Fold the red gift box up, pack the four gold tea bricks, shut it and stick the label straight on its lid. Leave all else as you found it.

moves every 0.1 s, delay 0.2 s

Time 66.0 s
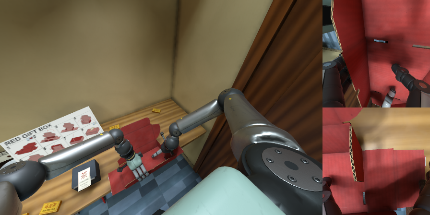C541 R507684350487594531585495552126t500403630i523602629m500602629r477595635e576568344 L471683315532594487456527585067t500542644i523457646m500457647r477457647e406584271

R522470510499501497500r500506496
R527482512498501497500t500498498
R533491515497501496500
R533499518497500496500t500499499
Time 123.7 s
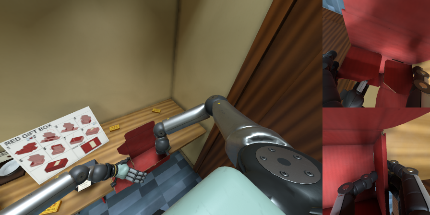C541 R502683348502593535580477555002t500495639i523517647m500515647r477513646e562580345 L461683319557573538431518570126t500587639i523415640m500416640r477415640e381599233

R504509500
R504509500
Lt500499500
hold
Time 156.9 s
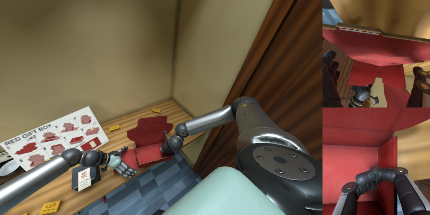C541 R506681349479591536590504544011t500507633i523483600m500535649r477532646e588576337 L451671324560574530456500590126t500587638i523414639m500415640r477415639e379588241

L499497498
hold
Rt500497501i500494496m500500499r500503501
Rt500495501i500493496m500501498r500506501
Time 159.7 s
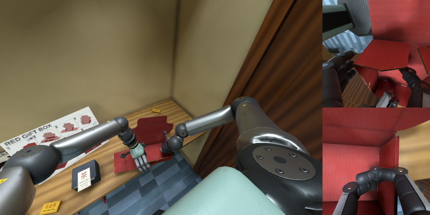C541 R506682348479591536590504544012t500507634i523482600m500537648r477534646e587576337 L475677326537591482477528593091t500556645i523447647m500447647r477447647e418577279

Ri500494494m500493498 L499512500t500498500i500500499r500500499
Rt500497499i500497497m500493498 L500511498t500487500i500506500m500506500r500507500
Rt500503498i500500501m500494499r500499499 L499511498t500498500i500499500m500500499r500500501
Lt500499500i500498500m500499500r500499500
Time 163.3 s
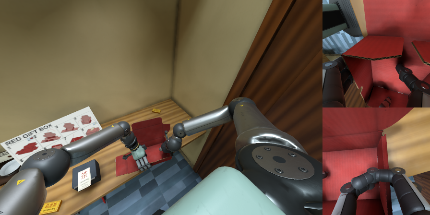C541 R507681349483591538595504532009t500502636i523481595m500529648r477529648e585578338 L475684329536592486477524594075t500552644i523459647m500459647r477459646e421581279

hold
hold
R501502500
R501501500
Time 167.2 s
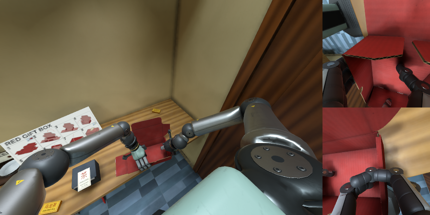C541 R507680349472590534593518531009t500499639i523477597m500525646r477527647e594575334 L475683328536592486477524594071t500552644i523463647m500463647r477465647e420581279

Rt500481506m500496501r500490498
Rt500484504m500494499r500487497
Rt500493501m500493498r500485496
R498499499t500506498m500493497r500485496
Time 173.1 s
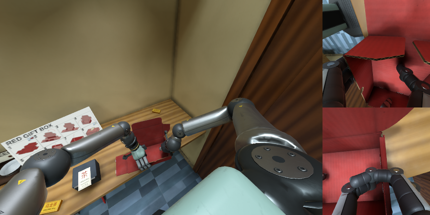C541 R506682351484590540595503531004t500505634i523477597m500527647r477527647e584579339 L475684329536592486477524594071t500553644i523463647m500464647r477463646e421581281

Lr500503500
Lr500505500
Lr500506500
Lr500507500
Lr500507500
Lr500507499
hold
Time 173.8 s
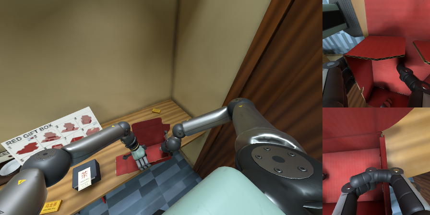C541 R506682351484590540595503531004t500505634i523477597m500527647r477527647e584579339 L475684329536592486477524594071t500554644i523463647m500465647r477467647e421581281

hold
hold
R502516498
R502517498
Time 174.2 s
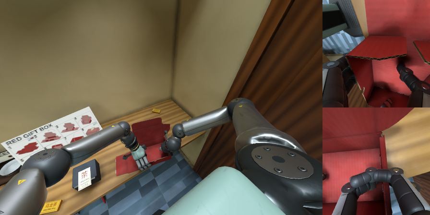C541 R506682351484590540595503531004t500505634i523477597m500527647r477527647e584579339 L475684329536592486477524594071t500554644i523463647m500465647r477469647e421581281

R502519498
R502520498
hold
Ri500502501m500495499r500495499
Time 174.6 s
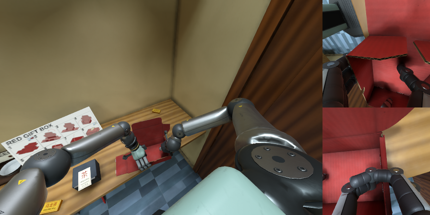C541 R506682351484590541595503531004t500505634i523477597m500527647r477527647e584579340 L475684329536592486477524594071t500554644i523463647m500465647r477469647e421581281

Ri500503501m500493498r500492498
Ri500504502m500491497r500490497
Ri500503505m500488496r500486496
R503520498i500502509m500485496r500483495
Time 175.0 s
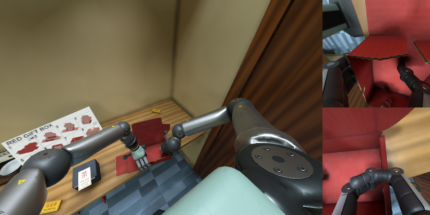C541 R506682351484590541595503531005t500506634i523478594m500528647r477528647e584579340 L475684329536592486477524594072t500554644i523463647m500465647r477469647e421581281

R504520498i500502509m500484497
R504521498
R505523499
hold
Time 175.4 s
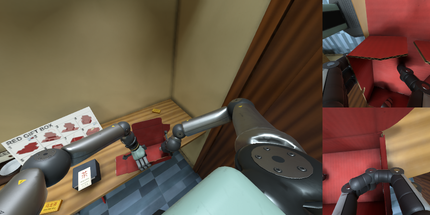C541 R506682352484590541595503531004t500506634i523478593m500527646r477528646e584579340 L475684329536592486477524594072t500555644i523463647m500465647r477469647e421581281

hold
R504522498 L499501497r500498500
R504521498 L500494495r500499500
R504519498 L500483494t500499500r500499500
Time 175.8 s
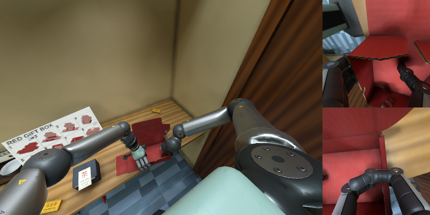C541 R506682352484590541595503531004t500505634i523478592m500527646r477527646e584579340 L475684329536592486477524594072t500555644i523463647m500465647r477470647e421581281

R504518498 L500474495t500501500i500494500m500494500r500495500
R504516498 L497471497t500502500i500489500m500487500r500488500
R504515498 L494472499t500505500i500487500m500485500r500481500
R503514498 L488470500500500499500t500508500i500487500m500485500r500480500
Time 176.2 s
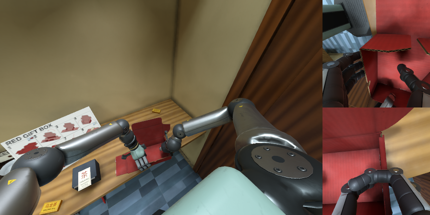C541 R507682351484590541595503531004t500504634i523478592m500526646r477527646e585579339 L475677326536592483477526594073t500555645i523463647m500464647r477469647e417578280

R503513498 L483469500502499497500t500510500i500488500m500487500r500483500
L473477496506498494500t500512500i500488500m500488500r500486500
L464487492510497490500t500510501i500488500m500488500r500488500
L458494490513497487500t500511499i500488499m500489499r500488499
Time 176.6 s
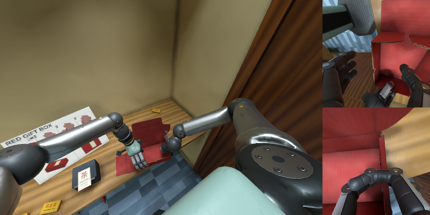C541 R507682350484590540595503531004t500504635i523477593m500526646r477526646e585579338 L469663325539591486477525594101t500564645i523445647m500445647r477445647e402571274

L457498491514496486500t500511497i500489499m500489499r500488499e447510448
L463505498513496486500t500509496i500490499m500489499r500489499e462513453
L474512506512496485500t500513493i500489497m500488497r500489497e479519465
L483519514511495485500t500515491i500488495m500489495r500489495
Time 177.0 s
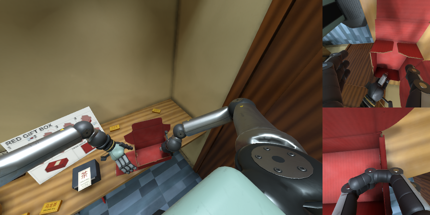C541 R507682351484590540595503531004t500505635i523478594m500527647r477527646e586579339 L452660322555583505475511596126t500576644i523431646m500431647r477430646e381575253

L490524519510495486500t500515490i500488494m500489494r500489494
L501525518508496489500t500514490i500488493m500488493r500488493
L510522514505498493500t500513489i500488492m500488492r500488492
L516517510t500510491i500487492m500487492r500487492
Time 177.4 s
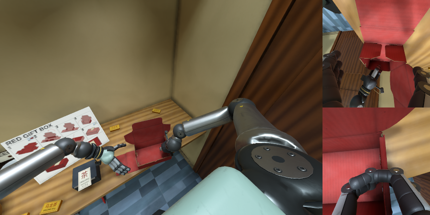C541 R507682351484590540595503531004t500505634i523478594m500527647r477527646e585579339 L446668328570568521470501595126t500590635i523417641m500417641r477417641e381586246

L517513507i500488492m500488492r500488492
L517512506500499500500
L516512506t500502498
L516512505
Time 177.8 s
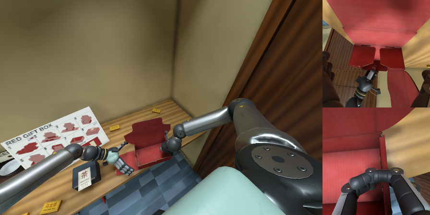C541 R507682351484590540595503531004t500505634i523478594m500527647r477527646e585579339 L452675332573564524469500595126t500601626i523403632m500402632r477403632e386591250

L514510505
L509506503
hold
Lt500499501
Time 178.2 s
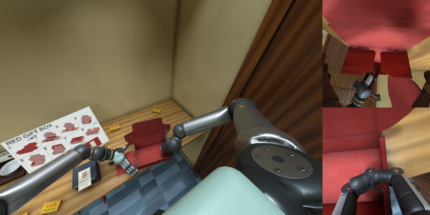C541 R507682351484590540595503531004t500505634i523478594m500527647r477527646e585579339 L458680334573564524469500595126t500602625i523401631m500400631r477400630e390594252

hold
hold
Lt500499501
L501500501
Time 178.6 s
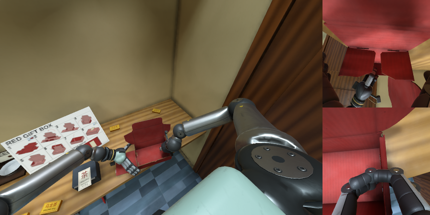C541 R507682351484590540595503531004t500505634i523478594m500527647r477527646e585579339 L458680334573564524469500595126t500601626i523401631m500400631r477400630e390594252

L501501502
hold
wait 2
L498501502500505500500
L496503504500509500500
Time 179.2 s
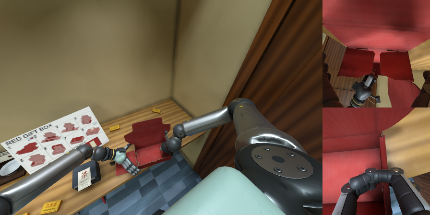C541 R507682351484590540595503531004t500505634i523478594m500527647r477527646e585579339 L458680335573564524469500595126t500601626i523401631m500400631r477400630e390594253

L497501504500506500500
hold
L500500500
hold
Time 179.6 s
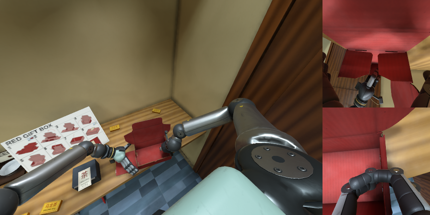C541 R507682350484590540595503531004t500505634i523478594m500527647r477527646e585579338 L457681335575564518477500597126t500601626i523401631m500400631r477400630e393592257

Lt500491509i500506506
Lt500488511i500511508
Li500517511
Li500518510
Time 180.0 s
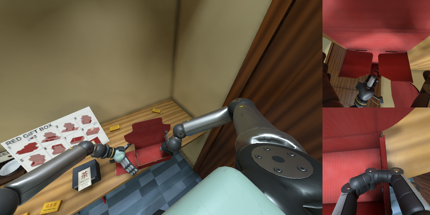C541 R507682351484590540595503531004t500505634i523478594m500527647r477527646e585579339 L457681336575564518477500597126t500598629i523403633m500400631r477400630e393592257

Li500518509
Li500519507
Li500518506
Li500514504
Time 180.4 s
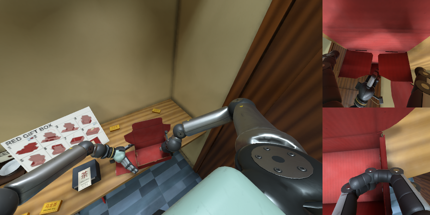C541 R507682351484590540595503531004t500505634i523478594m500527647r477527646e585579339 L457681336575564518476500597126t500590637i523421644m500400631r477400630e393592257

Li500511502
Li500508501
Li500507500
Li500506499
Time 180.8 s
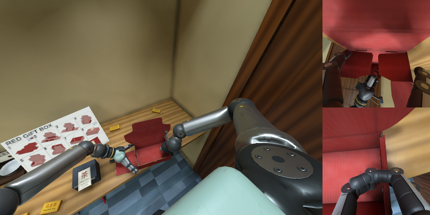C541 R507682351484590540595503531004t500505634i523478594m500527647r477527646e585579339 L457681336575564518477500597126t500589637i523441650m500400631r477400630e393592257

Li500506499
L500501501i500506499
L500504501i500506499
L501507500i500506498
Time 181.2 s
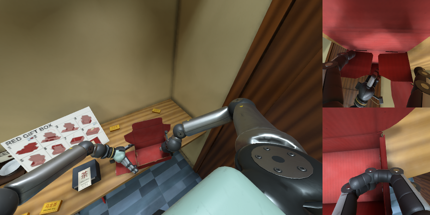C541 R507682351484590540595503531004t500505634i523478594m500527647r477527646e585579339 L457681336575564518476500597126t500589637i523449649m500400631r477400630e394592258

L501508500i500506498
L500507500i500505498
L500505500i500505499
Li500508499
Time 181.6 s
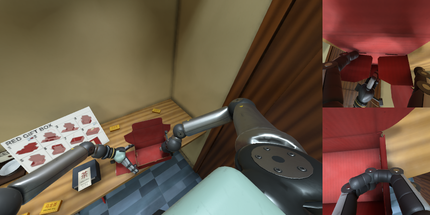C541 R507682351484590540595503531004t500505634i523478594m500527647r477527646e585579339 L457683336575564518477500597126t500589637i523456647m500400631r477400630e395593258

Li500511499
Li500513500
Lt500485508i500511501r500505505
Li500511502r500511509
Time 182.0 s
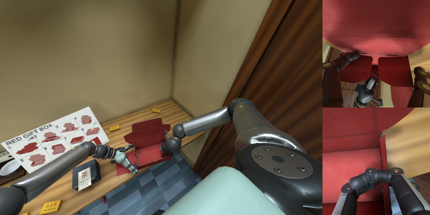C541 R507682351484590540595503531004t500505634i523478594m500527647r477527646e585579339 L457684336575564518477501597126t500589637i523457646m500400631r477400630e395594259

Lr500512509
Lt500489505r500512508
Lt500486505i500511499
Lt500483506i500511498
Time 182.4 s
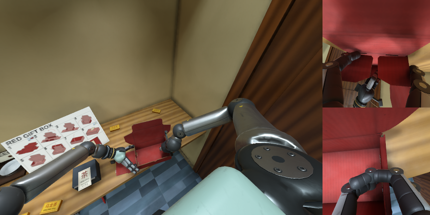C541 R507682351484590540595503531004t500505634i523478594m500527647r477527646e585579339 L457683336575564517476501597126t500579643i523458648m500400631r477410638e396593259

L501504499501501501500t500481506i500509497r500504502
Li500504497r500506503
Li500497498r500508504
hold
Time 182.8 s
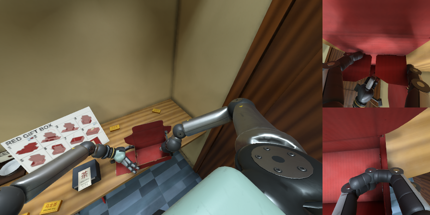C541 R507682351484590540595503531004t500505634i523478594m500527647r477527646e585579339 L457683336575564518477500597126t500571646i523466646m500400631r477413640e396593259

Ri500501505m500497500r500496501 Lt500507497i500493502r500503502
Ri500501507m500495499r500494501 Lt500511495r500504502
Ri500502508m500493499r500491501 Lt500514494i500496503r500505503
Ri500502509m500489498r500487499 Lt500508496i500494502r500505503
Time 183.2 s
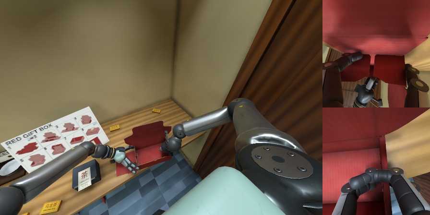C541 R507682351484590540595503531005t500505634i523478594m500528647r477528647e585579339 L457683336574564518477499597126t500572646i523463645m500400631r477414641e395593259

Ri500503510m500486497r500484497 Lt500499501i500491502
Ri500504510m500484496r500483495 Lt500492503i500487502r500503502
Lt500496501i500484501r500502501
Lt500498500i500481500r500507503
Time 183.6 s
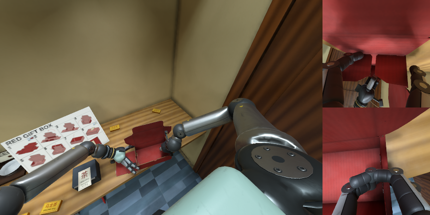C541 R507682351484590540595503531004t500505634i523477597m500527647r477528648e585579339 L457683336575564517478500597126t500580642i523464646m500400631r477416642e396593259

Lt500498500i500481499r500508503
Lt500497501i500483499
Lt500496501i500490500
Li500499501
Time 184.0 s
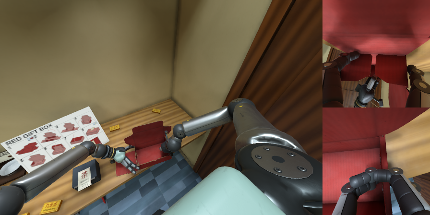C541 R507682351484590540595503531004t500505634i523477597m500527647r477528648e585579339 L457683336575564517478500597126t500576643i523454646m500400631r477417643e396593259

Lt500500499i500504501
hold
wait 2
L501498501t500498502i500487501r500502501
L501494501i500484500m500504502
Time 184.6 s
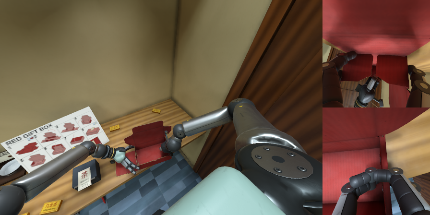C541 R507682351484590540595503531004t500505634i523477597m500527647r477527648e585579339 L457684336575564516478501598126t500575643i523451646m500400631r477419643e396593259

L503492500501497500500m500508504
L504493499501495500500t500507498i500492499m500511507
L505497498500494500500m500511507
L505499498500494500500m500511508r500503501
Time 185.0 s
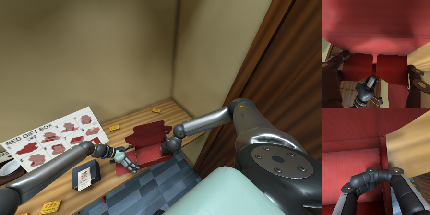C541 R507682351484590540595503531004t500505634i523477597m500527647r477527648e585579338 L457681335574565519475500597126t500576644i523437647m500406634r477418643e394593257

L503500499500496500500m500511507
Lm500512507
Lm500512506r500501501
Lm500511504r500501500
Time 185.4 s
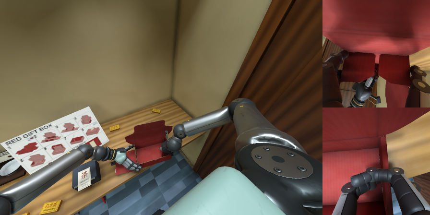C541 R507682351484590540595503531004t500505634i523477598m500527647r477527648e586579338 L459680335573564524469500595126t500582641i523435647m500420643r477419643e391594253

Lt500497501m500499499
Lt500490505i500504501m500501501r500505502
Lt500482507i500509502m500506503r500508504
Lt500478508i500512502m500512505r500512505
Lt500481506m500513504
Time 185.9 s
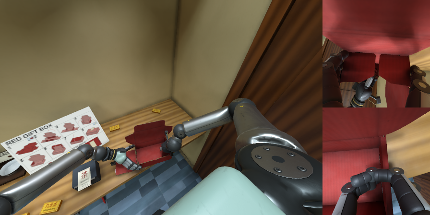C541 R507682351484590540595503531004t500505634i523477598m500527647r477527648e585579338 L459681335573564524469500595126t500580643i523436647m500423645r477420643e391594253

Lt500480506i500510501m500516505r500513505
L501503500i500507501m500516505
L501505500
Li500504500m500516505
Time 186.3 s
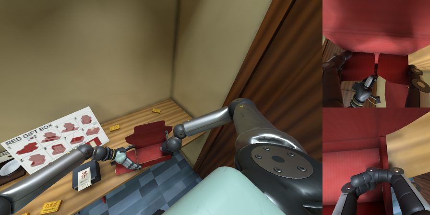C541 R507682351484590540595503531004t500505634i523477598m500527647r477527648e586579338 L459681335573564524469500595126t500577644i523442648m500424645r477422644e391594253

hold
hold
hold
R508501500495500500500t500505496i500501500m500499500r500499499 L502503499
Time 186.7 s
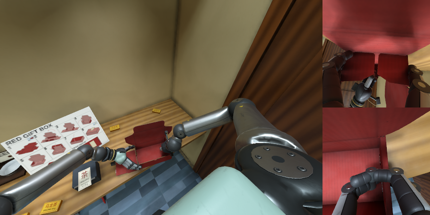C541 R507682351484590540595503531004t500505634i523477597m500527647r477527648e585579338 L458682335573564524469500595126t500577644i523443648m500424645r477422644e391595253

R512489501494500500500t500501500m500499500r500499500 L502505499t500481506i500502501m500517506
R512478502496500501500t500500499i500501500m500501500r500501500 L500504499
R511471501t500500499i500501501
R511472499t500501498i500501501m500501500r500501500
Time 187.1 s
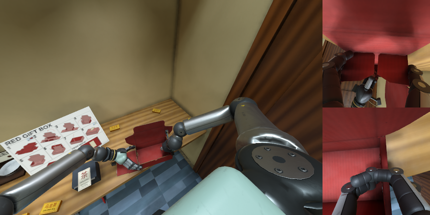C541 R509680350484592537595503532006t500504635i523478597m500528647r477528648e587577337 L460682334573564524469500595126t500576644i523444648m500424646r477422644e392595252

R510473501499500500500t500500499i500502505m500501500 Lt500478505i500507500m500510502r500513505
R515475505497499499500t500484505i500515527m500504499r500502499 Lt500485502i500508499r500508503
R523477510495498499500t500471507i500530540m500509499r500505498 Lt500489501i500502500m500502499r500506502
R524483510494497499500t500462507i500542539m500510500r500508499 Lt500492499m500503499r500505500
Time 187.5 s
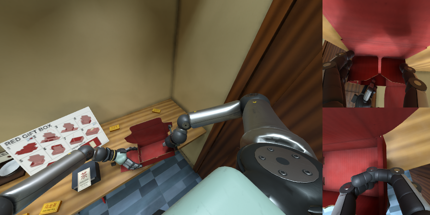C541 R513669351483592535595505532011t500500637i523479599m500529647r477530648e593570335 L459682334573564524469500595102t500560649i523447648m500440651r477433648e391595252

R514492505t500472504i500534523m500511500r500510499 Lt500494498i500496501m500504499r500505500
Rt500482502i500530511m500511500r500510500 Lt500517494i500487498m500494496r500496496
R499500498t500489501i500525505m500511500r500511500 Lt500518495r500495497
R499499499t500489500i500523502m500512500r500511500 Li500490498
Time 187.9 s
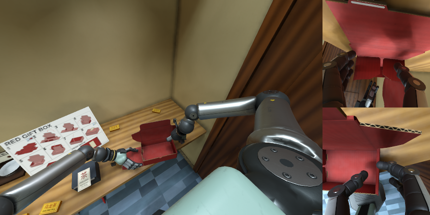C541 R521662355484595528594506535056t500467644i523518643m500540647r477538647e601564330 L459683334573565524469500595085t500548649i523448649m500444650r477441650e391595252

Rt500488500i500519501m500512500r500512500 L500499499r500498499
Rt500489500i500514500m500510500r500510500 Lm500499500
R503499500499499500500i500507500m500505500r500506500
R513496505496497500500m500501500r500502500 L498500498t500501500
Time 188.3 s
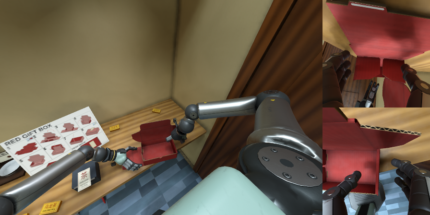C541 R521662355484595528594506535082t500455645i523545647m500554647r477552647e602564330 L459683334573565524469500595110t500564645i523437647m500437646r477436647e391595252

R523494513492494500500i500501500m500499500r500499500 L497500498500499500500
R529496521487491502500m500498500r500498500
R528499527483489506500m500497500r500497500
R519502535482488509500m500497500r500497500
